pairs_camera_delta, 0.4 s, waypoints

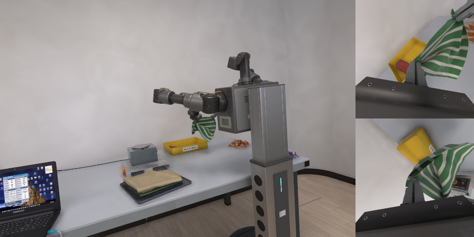R 308 -17 1807, -56 53 64, -18 67 -72, 3. L 144 9 1741, 8 43 90, 76 55 -34, 3. Base. Camera 545, -11 -99 -12

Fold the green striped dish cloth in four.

R: position x=+2 y=+0 z=+1 rotation rx=+0.2 ry=+0.4 rz=-0.4 grip=+1 | L: position x=-3 y=+1 z=+0 rotation rx=-0.2 ry=-0.6 rz=+0.3 grip=-3 | base forward=+0 left=+0 turn_left=+0.0
